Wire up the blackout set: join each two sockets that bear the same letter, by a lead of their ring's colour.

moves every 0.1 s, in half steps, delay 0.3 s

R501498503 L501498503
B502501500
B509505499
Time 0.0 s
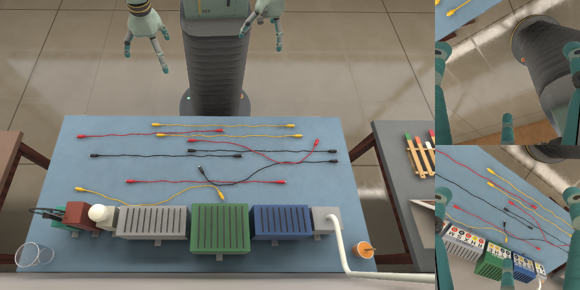C564 R451647404500600500600500505142t500418647i571541647m429541647e399611446 L544657439500600500400500495142t500582647i571459647m429459647e609618454

B519511497
B529517496
B537521495
B544525495
B550528494
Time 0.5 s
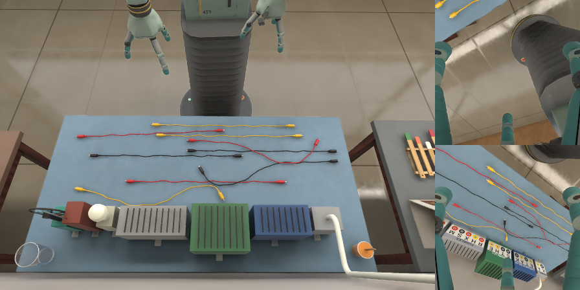C564 R453646399501600500600499505142t500418647i571541647m429541647e403611441 L546657433500600500400500495142t500582647i571459647m429459647e613618447

B553531493
B555532492
R499496506 B555532492
B554530493
B550528494
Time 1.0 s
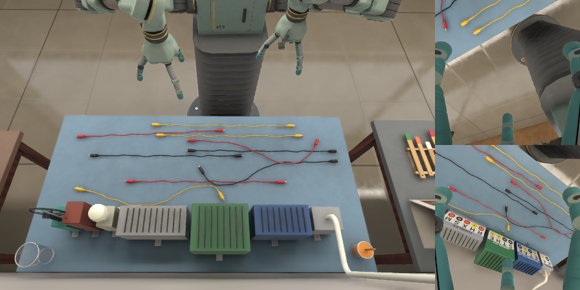C564 R466647375500600500600500503142t500418647i571541647m429541647e416611419 L561657407500600500400500498142t500582647i571459647m429459647e626618421

B544525494
B537522495
B529517496
B520512498
B511506499
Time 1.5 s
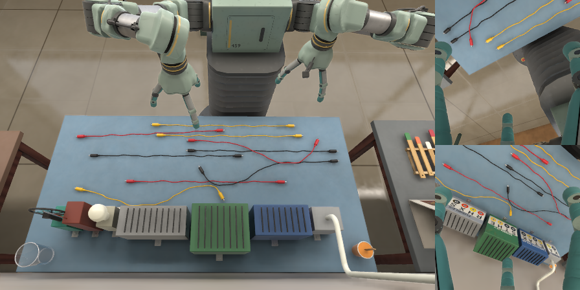C564 R478647352500600501600500500142t500418647i571541647m429541647e428610398 L573657382500600500400500500142t500582647i571459647m429459647e639618395

hold
hold
hold
hold
hold
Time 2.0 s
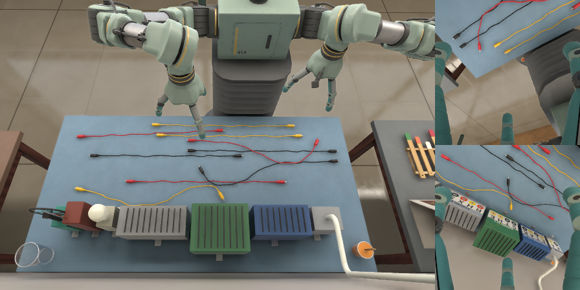C564 R480646348500600500600500500142t500418647i571541647m429541647e431610393 L576657378500600500400500500142t500582647i571459647m429459647e642618389

hold
hold
hold
hold
hold
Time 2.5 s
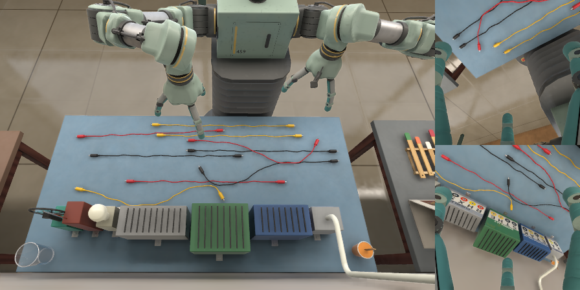C564 R480647348500600500600500500142t500418647i571541647m429541647e431611393 L576657377500600500400500500142t500582647i571459647m429459647e642618389

hold
R502506496499498497500t500502500i499499500m501499500 L502506495500496504500t500498500i498501500m502501500
R506514492499494493500t500510500i492495500m508495500 L506514483502492510500t500490500i491505500m509505500
R511530485496488485500t500512500i490494500m510494500 L511530467505482522500t500488500i490506500m510506500
R516544479496484476500t500510500i491495500m509495500 L515542454507474532500t500490500i490506500m510506500
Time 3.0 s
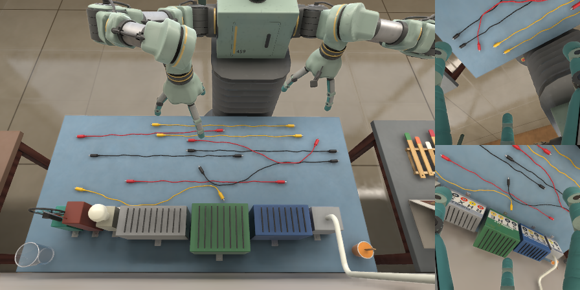C564 R480647348500600500600500500142t500419647i570541647m430541647e431611393 L576657377500600500400500500142t500581647i571459647m429459647e642618389

R526558472493484466500t500507499i491495499m509495499 L517556444509466542500t500493500i491505500m509505500
R535566472494484460500t500506500i491495500m509495500 L518562442510462546500t500494500i490506500m510506500
R543570473492486455500t500505500i491495500m509495500 L518566442510460551500t500495500i490506500m510506500
R546572477493488453500t500506500i490494500m510494500 L516568446509458552500t500494500i490505500m510505500
R549576480492490450500t500507500i490494500m510494500 L514572449509458552500t500493500i490506500m510506500
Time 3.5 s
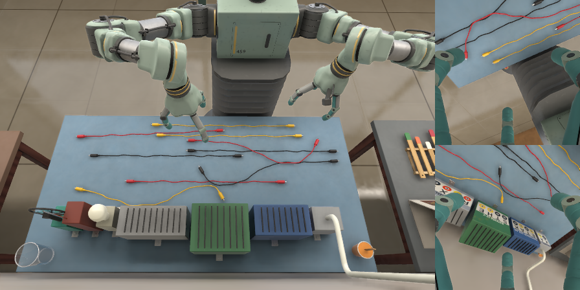C564 R485657343519598498598481511113t500434647i555532647m445532647e426624389 L578667367476597503405477480112t500566647i555468647m445468647e652635391

R551580486492492450500t500508500i490494500m510494500 L513574453509458552500t500492500i490506500m510506500
R552584488489494453500t500508500i490494500m510494500 L513576458507458552500t500492500i490506500m510506500
R550584492488496455500t500508500i490494500m510494500 L511574461506460549500t500491500i490506500m510506500
R546576497487498461500t500508500i489494500m511494500 L510566469503462541500t500491500i489506500m511506500
R538562500488500468500t500508500i489494500m511494500 L507554475502468534500t500491500i489506500m511506500
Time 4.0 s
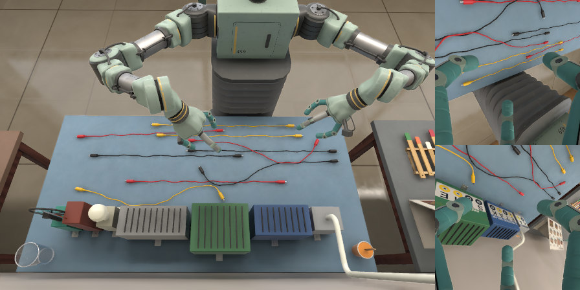C564 R497674338553585495584449520084t500445647i541523647m459523647e419648388 L580682355440580497431446451082t500555647i540477647m460477647e665659402

R526542501490502478500t500512500i489494500m511494500 L505538485500476524500t500488500i489506500m511506500
R516526503493502486500t500512500i489494500m511494500 L502524492500484515500t500488500i489506500m511506500
Rt500512500i489494500m511494500 L501512498t500487500i490506500m510506500
Rt500512500i495497500m505497500 L497504501501496503500t500487499i495503499m505503499
Rt500513500i495497500m505497500 L499498502t500487499i496502499m504502499
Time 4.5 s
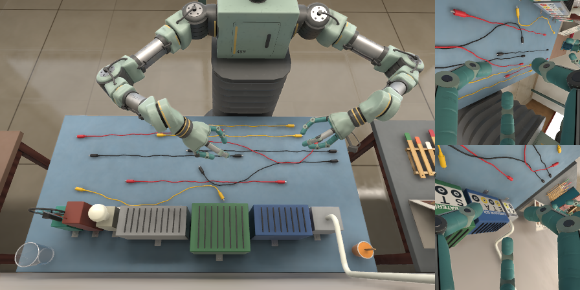C564 R505686337570571489571434525049t500460647i525514647m475514647e416665391 L581694349425563483459434437047t500539647i524486647m476486647e670671413

Rt500512500 Lt500497499i495503498m504503498
Rt500506498i489494496m511494496 Lt500491496i484509493m516509493
Rt500503500i499499500m501499500 Lt500496500i500500501m500500501
Rt500502500 Lt500498501i504498502
Ri504502501m496502501 L498496504t500500502m493496503
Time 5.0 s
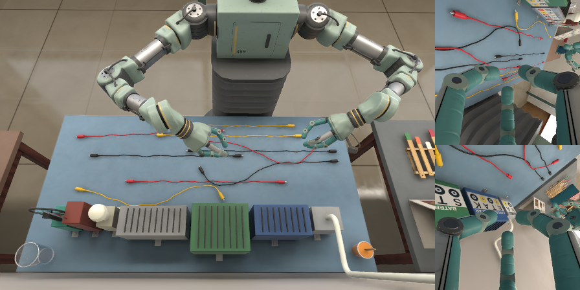C564 R506687337571570489570433525023t500478646i516509646m484509646e416666391 L581694349424562482461434436021t500524645i513492645m486492645e670671413

R500496504 Lt500496498i495503497m505503497
L498496504t500498500i501499500m499499500
L498496504t500500501i502499501m498499501
hold
hold
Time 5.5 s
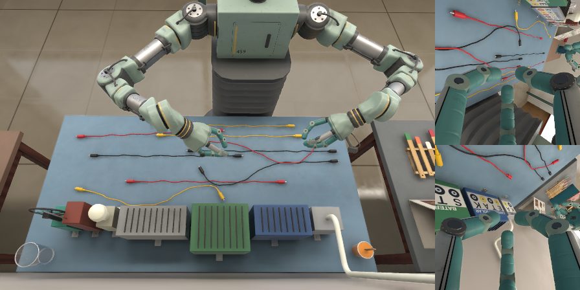C564 R506687337571570489570433525023t500480646i517509646m483509646e416666391 L581694349424563482461434436017t500519645i513492645m487492645e670671413

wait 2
L494496504499502502500
L489496506498502505500e499498497
L481494507498502510500e499496497
L476494509498502514500e499494497
L469490510499500517500e499496497
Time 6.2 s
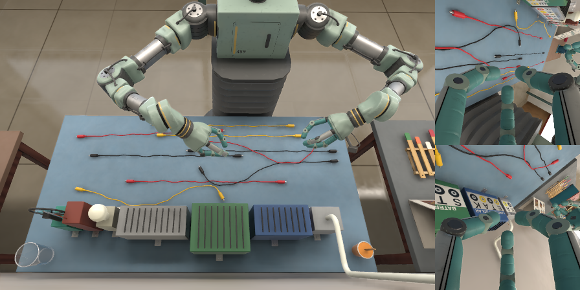C564 R506687337571570489570433525023t500480646i517510646m483510646e416666391 L580694350423562482461433437023t500520647i517490647m483490647e670671413

L465490510499500522500e499498497
L461486508501496527500e502496501
L462486507501494531500e502492501
L463486503502488534500e505488504
L470486499505484533500e505490504
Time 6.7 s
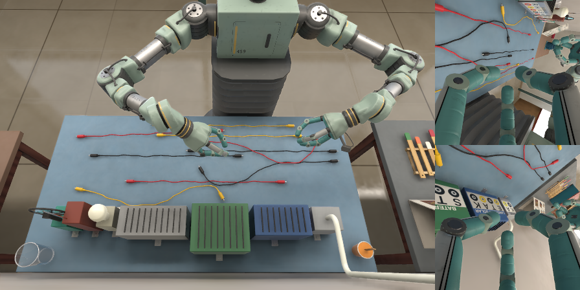C564 R506687337571570489570433525023t500480646i517510646m483510646e416666391 L574692351416551482470428437023t500520647i517490647m483490647e671670414

L477490494507476534500e504494506
L487494485507470532500e504492506
L499504478511464529500e504490506
L512512470513460526500e506490507
L526526468515454520500e505496509
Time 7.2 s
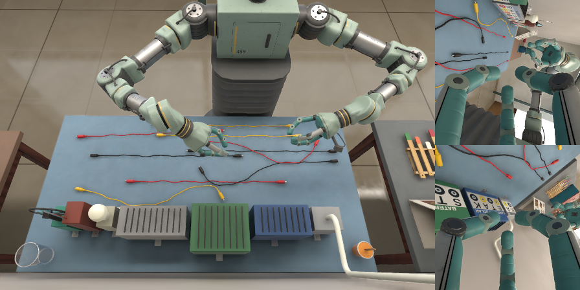C564 R506687337571570489570433525023t500480646i517510646m483510646e416666391 L567689350409529471498426432023t500520647i517490647m483490647e672667416

L537536467518450515500e505494509
L550548468518448508500e505492509
L559558472519448502500
L566566480521448498500
L571570489520452494500
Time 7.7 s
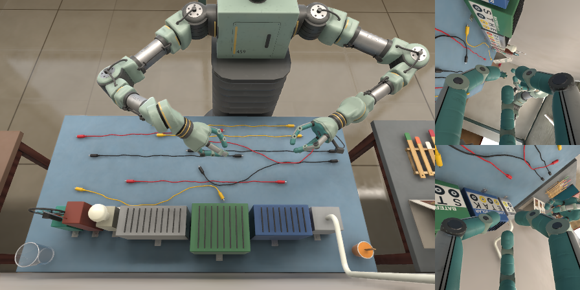C564 R506687337571570489570433525023t500480646i517510646m483510646e416666391 L573695342420521444532436430023t500520647i517490647m483490647e673665418

L572570496520454489500
L569566503519460487500
L564560509517466486500
L556552512515472487500
L546542515514478489500
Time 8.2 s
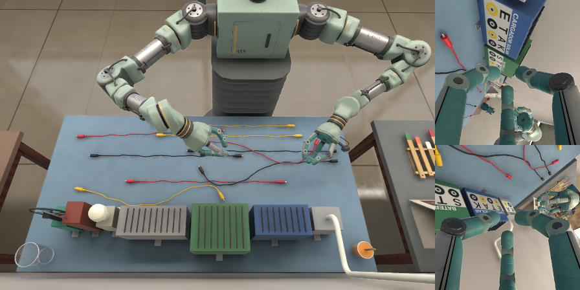C564 R506687337571570489570433525023t500480646i517510646m483510646e416666391 L589711338445534424554445436023t500520647i517490647m483490647e675664421

L534530513510482492500e499496497
L522518510507488494500e497492492
L509508504e498492490
Le499496493
hold
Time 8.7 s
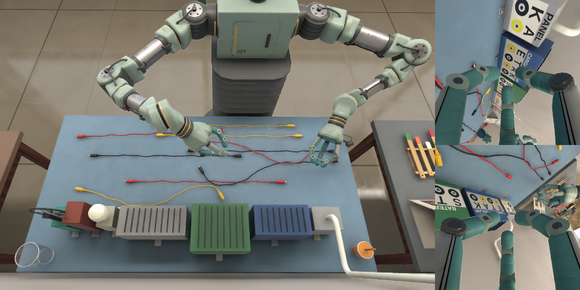C564 R506687337571570489570433525023t500480646i517510646m483510646e416666391 L599721340461545420560446441023t500520647i517490647m483490647e675663422

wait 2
R501496503
R506496505499496497500
R517494510498492495500e504498495
R530492516495488491500e505492494
R540486523495484487500e509488489
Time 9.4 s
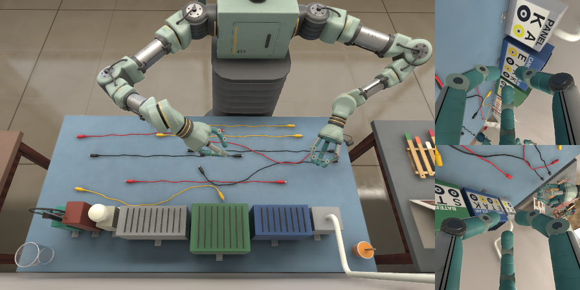C564 R506687337571570489570433525023t500480646i517510646m483510646e416666391 L600721340462546420560446441023t500520647i517490647m483490647e675663422

R551484528494480484500e509492489
R560480532494478480500e513494486
R567476535493476477500e517486482
R572472540493476473500e517484482
R576470541494478471500e517482482
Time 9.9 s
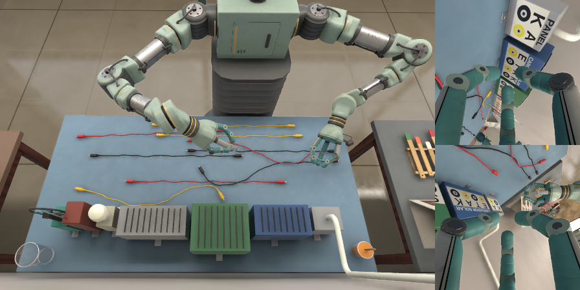C564 R515684342578562496559428536023t500480646i517510646m483510646e418664390 L600721340462546420560446441023t500520647i517490647m483490647e675663422

R576468541493482466500e516486483
R575466539495486467500e523486480
R575468534496490465500e523484480
R571470528497494468500e526478477
R564476518498502471500e523474478
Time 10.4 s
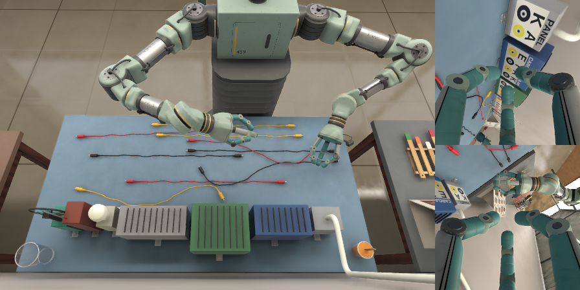C564 R532678350590543506536419547023t500480646i517510646m483510646e421660386 L600721340462546420560446441023t500520647i517490647m483490647e675663422

R558484509501510474500e524474480 Le499504497
R550494497503516479500e526474481
R543508487502522486500e526474481 Le498498495
R532522477502528495500e525472483
R520540470503534503500e525472485
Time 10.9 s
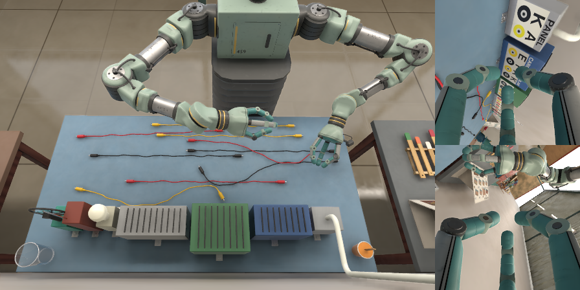C564 R547673353597524504519414547023t500480646i517510646m483510646e426654382 L600721340462546420560446441023t500520647i517490647m483490647e675663422

R508554464503536512500e524468487
R494568464502536521500e524470487
R479582464500536529500
R464592468500536538500e522468490
R452596471501534542500
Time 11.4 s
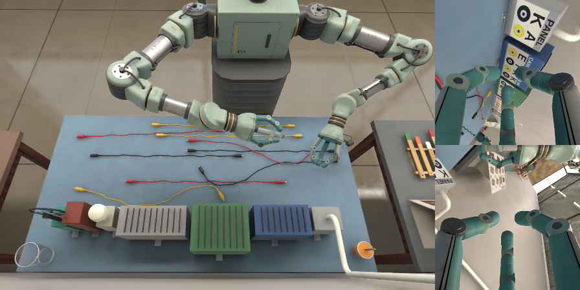C564 R551682346595527482532414540023t500480646i517510646m483510646e431648379 L600721340462546420560446441023t500520647i517490647m483490647e675663422

R439596479501532547500e519468493
R432592484501528547500e519468493
R425584492500524548500e520470494
R422578497503520547500e518470495
R422566502503516546500e520472496
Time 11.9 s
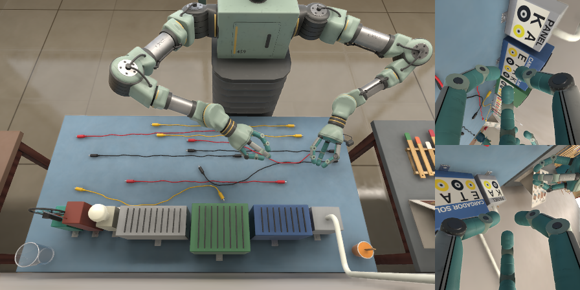C564 R541704339575553460565429528023t500480646i517510646m483510646e435641377 L600721340462546420560446441023t500520647i517490647m483490647e675663422

R427556506503512541500e517476497
R435544508503510537500e512478497
R443536509502508529500
R455526508503506523500
R468516507501504516500
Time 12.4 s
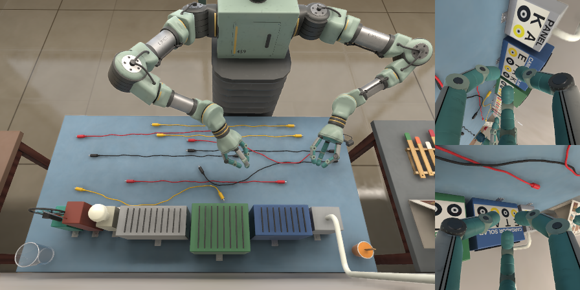C564 R524720338549574454587454519023t500480646i517510646m483510646e438636377 L600721340462546420560446441023t500520647i517490647m483490647e675663422

R482506505
hold
hold
R499498502
hold
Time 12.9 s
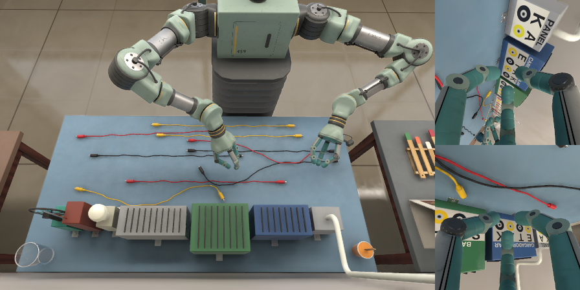C564 R517724339539580454592464515023t500480646i517510646m483510646e439634377 L600721340462546420560446441023t500520647i517490647m483490647e675662422

hold
R499496502500502504500e506500496 L500496500503496499500
R498496504500504509500e514496493 L501496498505490498500
R498494504503506517500e532486488 L504496495510482498500
R498496505504508526500e548478482 L509498495515472496500
R497498507508510536500e565474477 L516504499524462491500
R493504510509512544500e581478473 L524512505531454486500
R491508509512512550500e588486472 L529516509534448483500
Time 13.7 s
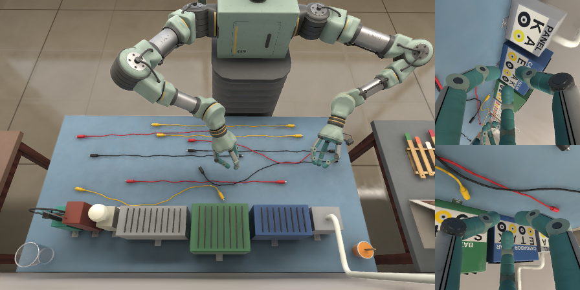C564 R517723339530583454595472512023t500480646i517510646m483510646e443632375 L601721339470550419565448444023t500520647i517490647m483490647e674661419

R493510506514512551500e590496471 L531514510534446483500
R493504506517512550500e595498475 L525506512534444483500e446480416
R491496505520512549500e602484483 L519494511534444483500
R490480507520512549500e609470493 L515482516534444478500
R490470508520510549500e600474497 L514470517533446476500
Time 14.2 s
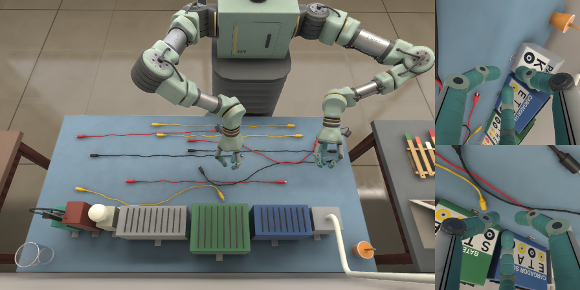C564 R514726341495592460600506503023t500480646i517510646m483510646e461629369 L608725341505570429578453459023t500520647i517490647m483490647e667657404

R491468511520508549500e589490497 L515468520532446473500
R490476508520508547500e581508495 L516474523530446472500
R489500504521508545500e582534489 L516496523529444471500
R488526501521508540500e569562483 L514522522528446473500
R490552502521506536500e557594477 L510548522524450476500
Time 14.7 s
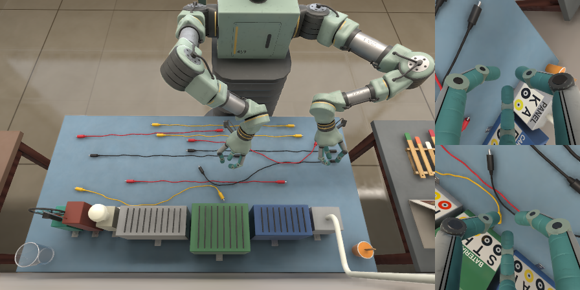C564 R512721342460588475591541500023t500480646i517510646m483510646e481625369 L613721345542580457582446479023t500520647i517490647m483490647e651646387

R492566503519506531500e539612478 L503562521520458481500
R491568505515504525500e528612482 L500564524516466483500e440548459
R491560509511504518500e517600488 L499558522512474488500e463558474
R491542509508502512500e508574493 L498542519510482492500e474550484
R494528508506502507500e506552496 L496526514506490496500e483536490
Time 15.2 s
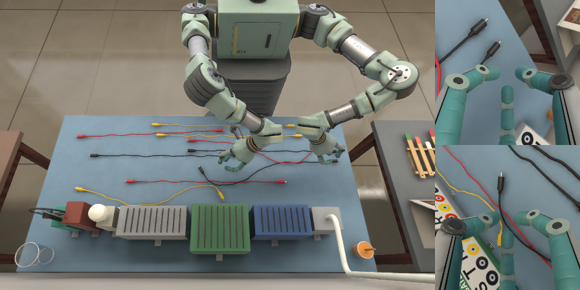C564 R509731343437577491577564504023t500480646i517510646m483510646e493642365 L616731350565576490576435497023t500520647i517490647m483490647e633645374

R496512505e501530498 L497510507
hold
hold
hold
hold
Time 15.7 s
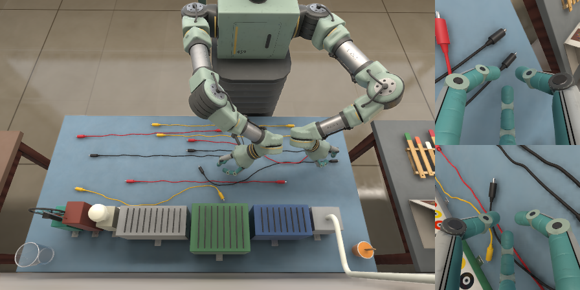C564 R508737344432573495573568505023t500480646i517510646m483510646e494652364 L616737353568573500573432500023t500520647i517490647m483490647e630652372

hold
L498498504
hold
R497498503
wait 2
L504498502
L511500501499498497500
L522506501499496493500
L532510502500494487500e504526500
